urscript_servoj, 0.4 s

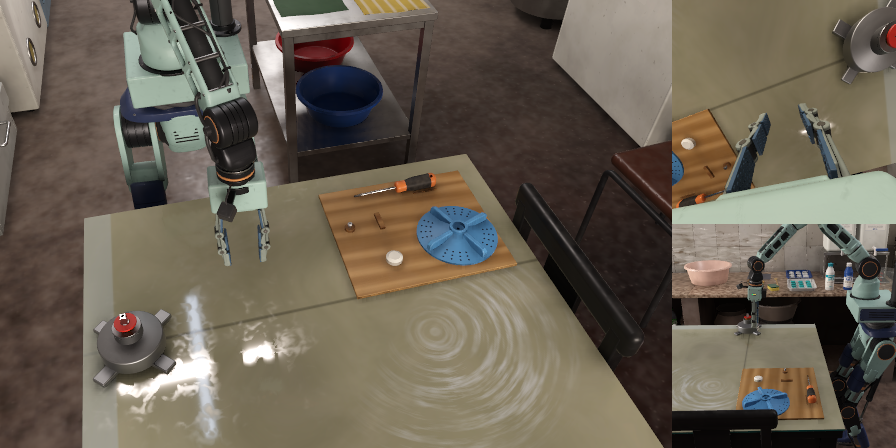R joints 4 42 17 93 -18 45 26, 577 69 151, 5 -2 -100, -8 -100 1, 52. Torso joints 405. Base. Camera 1370 12 1009, -68 20 -71, 26 96 2
servoj([0.0745, 0.7358, 0.2993, 1.6239, -0.3223, 0.7805, 0.4531])
rq_move(158)
set_torso([0.405])
set_base([0.000, 0.000, 0.0000])

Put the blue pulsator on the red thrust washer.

servoj([-0.1519, 0.7358, 0.2935, 1.6686, -0.3668, 0.7091, 0.5874])
